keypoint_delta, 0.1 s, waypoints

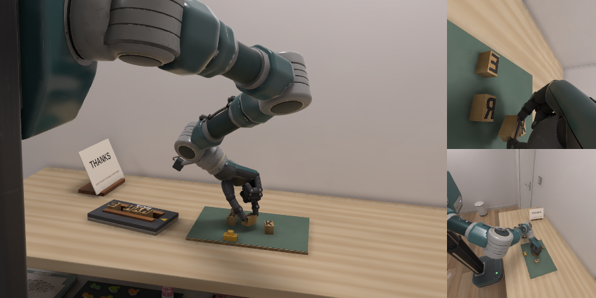R 84 463 1185, 38 85 -37, 71 -1 70, 15, tips 15 26 124, 16 69 125, 7 43 71, -10 40 63, -21 39 56. Base. Camera 1363, 1 25 97, 100 -5 0

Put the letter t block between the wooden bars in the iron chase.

R437473504515498512492500496t501510498i501490498m500500496r500500496l500500498 B500500500
